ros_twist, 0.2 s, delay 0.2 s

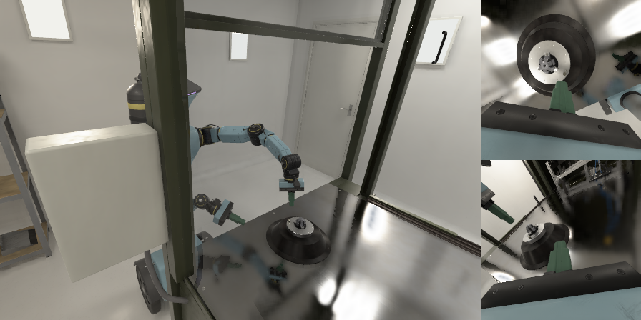R 555 93 138, 81 52 -27, 46 -85 -26, 0. L 634 325 193, 17 2 -99, -70 -70 -14, 0. Camera 1213 -469 841, -71 57 -42, 61 79 4

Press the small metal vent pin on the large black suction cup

right_twist: {linear: {x: -0.001, y: -0.001, z: -0.064}, angular: {x: 0.00, y: 0.00, z: 0.00}}
right_gripper: {position: 0.000}
left_twist: {linear: {x: -0.001, y: 0.000, z: -0.063}, angular: {x: 0.00, y: 0.00, z: 0.00}}
left_gripper: {position: 0.000}
